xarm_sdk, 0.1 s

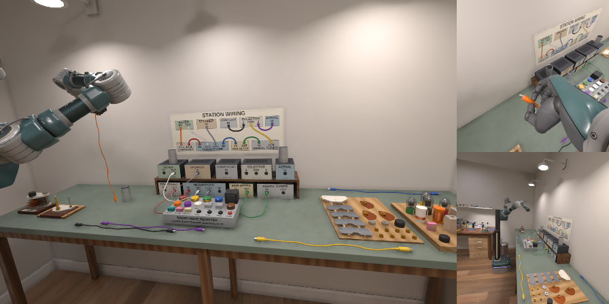R 515 -56 526, 40 49 -77, 63 -76 -15, 1, tips 20 35 106, 20 55 108, 6 46 62, -10 43 56, -22 42 50. Base. Camera -461 -956 529, 95 21 -21, 20 -98 -6
arm.set_servo_cartesian([515.0, -55.7, 526.2, -168.6, -38.2, 32.7])
arm.set_gripper_position(5)
arm.move_thumb(20.3, 34.9, 105.7)
arm.move_index(20.3, 55.2, 107.6)
arm.move_middle(6.4, 45.7, 61.9)
arm.move_ring(-9.8, 42.9, 55.6)
arm.move_little(-22.1, 41.6, 50.3)
base.move(0.0, 0.0, 0.0)

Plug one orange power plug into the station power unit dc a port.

arm.set_servo_cartesian([538.0, -73.9, 479.4, -167.9, -36.7, 28.3])
arm.set_gripper_position(0)
arm.move_thumb(22.3, 46.9, 99.7)
arm.move_index(21.2, 44.2, 100.6)
arm.move_middle(6.4, 45.6, 62.0)
arm.move_ring(-9.9, 42.9, 55.5)
arm.move_little(-21.7, 41.6, 50.3)
base.move(0.0, -0.2, 0.0)
